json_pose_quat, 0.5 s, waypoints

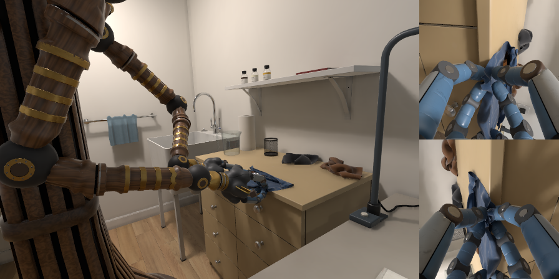R 528 -213 155, 93 0 -37, -26 70 -66, 11, tips 0 -15 179, 16 0 179, 0 16 179, -16 0 179. L 529 -53 154, 93 -1 -38, 27 71 65, 17, tips 0 19 177, 19 0 177, 0 -18 176, -17 0 177. Base. Camera 0 -781 494, 48 86 -18, 86 -50 -7
{"right": {"position": [0.528, -0.213, 0.155], "rotation": [0.516, -0.318, 0.766, -0.216], "gripper": 0.011, "thumb": [0.000, -0.015, 0.179], "index": [0.016, 0.000, 0.179], "middle": [0.000, 0.016, 0.179], "ring": [-0.016, 0.000, 0.179]}, "left": {"position": [0.529, -0.053, 0.154], "rotation": [0.517, 0.321, 0.765, 0.210], "gripper": 0.017, "thumb": [0.000, 0.019, 0.177], "index": [0.019, 0.000, 0.177], "middle": [0.000, -0.018, 0.176], "ring": [-0.017, 0.000, 0.177]}, "base": [0.000, 0.000, 0.000]}

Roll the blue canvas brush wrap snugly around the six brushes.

{"right": {"position": [0.525, -0.213, 0.160], "gripper": 0.000, "thumb": [0.000, -0.005, 0.179], "index": [0.003, 0.000, 0.181], "middle": [0.000, 0.004, 0.181], "ring": [-0.006, 0.000, 0.179]}, "left": {"position": [0.527, -0.053, 0.159], "gripper": 0.013, "thumb": [0.000, 0.017, 0.177], "index": [0.017, 0.000, 0.177], "middle": [0.000, -0.015, 0.177], "ring": [-0.016, 0.000, 0.177]}, "base": [0.001, 0.000, 0.000]}
